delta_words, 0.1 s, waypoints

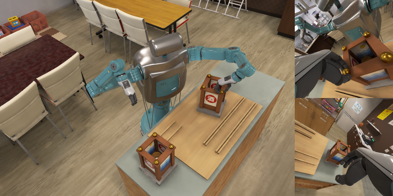R -180 946 884, 1 100 0, 42 0 -91, 35, tips 15 22 124, 24 72 125, 7 71 125. L 379 1048 1007, 0 100 0, 99 0 -14, 18, tips 16 -31 124, 24 -63 125, 6 -64 125. Base. Camera 2101, -7 73 68, 100 10 0

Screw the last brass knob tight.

R up 1 near 1 close 1t500500500i500500500m500500500 L up 1 near 1 tipaway 0 close 14t498492498i499504499m500506498 B500500500
